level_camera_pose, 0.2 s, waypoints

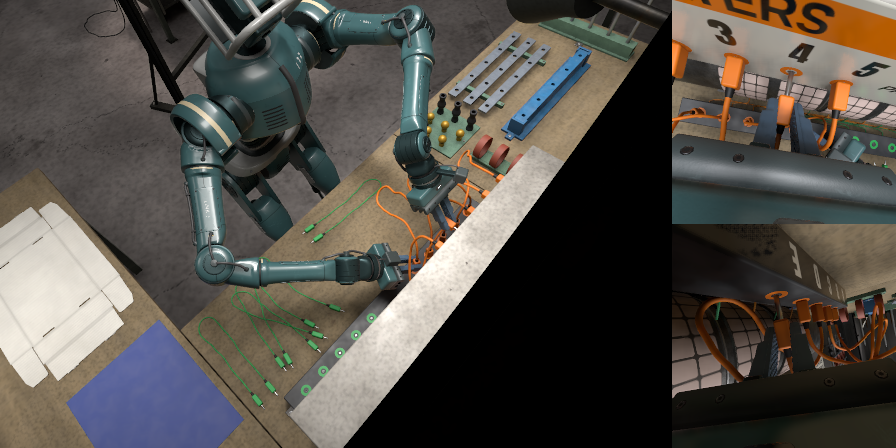R 110 1036 470, 82 50 27, -32 1 95, 15. L 178 869 497, 40 83 -38, -69 0 -72, 15. Base. Camera 1134, -8 86 50, 100 9 0
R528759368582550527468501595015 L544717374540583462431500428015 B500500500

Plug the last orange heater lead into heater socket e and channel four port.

R528761368582551527468501595000 L545717374540583462431500428000
